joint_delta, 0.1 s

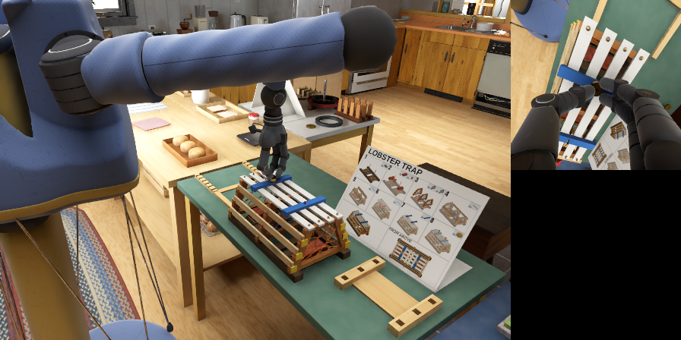R joints 103 31 -111 126 -72 -1 151, 597 -96 984, 2 2 -100, 85 53 3, 6, tips 0 -13 172, 15 15 176, -15 17 176. Torso joints 774. Camera 96 -1127 1575, 35 82 -45, 92 -39 1

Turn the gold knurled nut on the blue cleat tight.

R498501499502501494507532t500480505i500514502m500512502
